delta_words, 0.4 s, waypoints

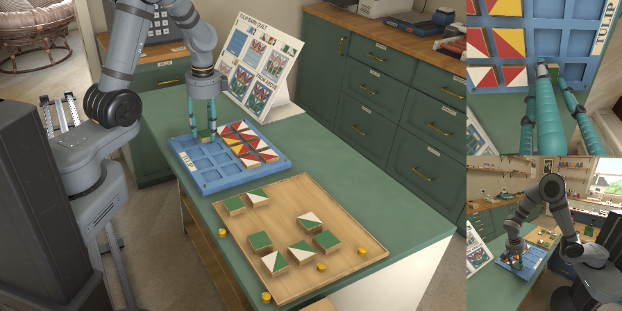R -88 630 1002, 0 100 0, -33 0 -94, 54. Base. Camera 671, 0 58 81, 100 0 0

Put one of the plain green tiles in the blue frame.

R down 3 close 9 B500500500
